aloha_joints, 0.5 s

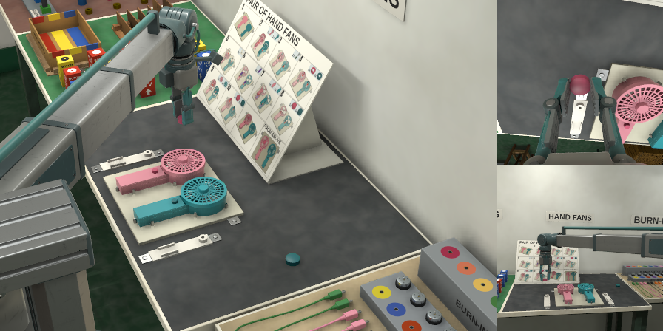R joints 41 86 204 204 0 -86 39, 706 -566 82, 0 0 -100, -98 -18 0, 27. Torso joints 659. Camera -844 -40 1084, 75 -33 -58, -41 -91 -1
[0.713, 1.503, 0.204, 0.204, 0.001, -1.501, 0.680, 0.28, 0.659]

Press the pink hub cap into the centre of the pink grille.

[0.764, 1.486, 0.148, 0.147, -0.001, -1.488, 0.629, 0.16, 0.659]
